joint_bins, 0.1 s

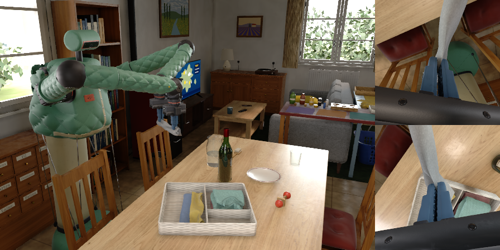R joints 111 31 -110 106 105 -77 -78, 739 -46 322, 0 0 -100, 53 85 0, 3. L joints 117 33 -113 124 105 -72 51, 599 42 322, 0 0 -100, -53 -85 0, 4. Torso joints 699. Base. Camera 1517 -1370 811, -45 84 -30, 88 47 0

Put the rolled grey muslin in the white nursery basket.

128 128 128 128 128 128 128 12 128 128 128 128 128 128 128 0 128 128 128 126
